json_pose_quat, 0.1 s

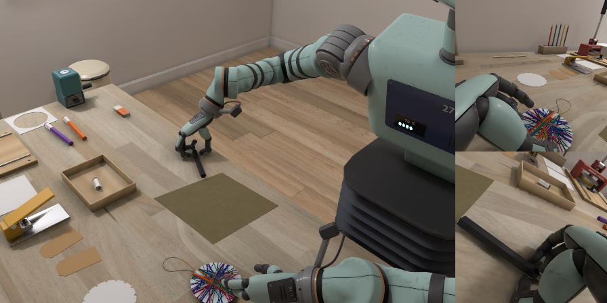R 394 -436 -3, 10 21 -97, 90 -45 0, 12, tips 14 22 90, 14 57 91, 5 37 62. L 589 -64 53, -17 -80 -57, -96 26 -8, 35, tips 12 -7 105, 13 -72 105, 6 -37 62. Camera 900 240 603, -55 -60 -57, -74 67 1
{"right": {"position": [0.394, -0.436, -0.003], "rotation": [0.065, -0.844, -0.522, -0.101], "gripper": 0.012, "thumb": [0.014, 0.022, 0.090], "index": [0.014, 0.057, 0.091], "middle": [0.005, 0.037, 0.062]}, "left": {"position": [0.589, -0.064, 0.053], "rotation": [0.345, 0.522, -0.716, 0.310], "gripper": 0.035, "thumb": [0.012, -0.007, 0.105], "index": [0.013, -0.072, 0.105], "middle": [0.006, -0.037, 0.062]}}

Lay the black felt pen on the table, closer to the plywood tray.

{"right": {"position": [0.394, -0.436, -0.005], "rotation": [0.066, -0.844, -0.522, -0.101], "gripper": 0.009, "thumb": [0.014, 0.025, 0.090], "index": [0.014, 0.054, 0.091]}, "left": {"position": [0.590, -0.064, 0.052], "middle": [0.006, -0.037, 0.061]}}
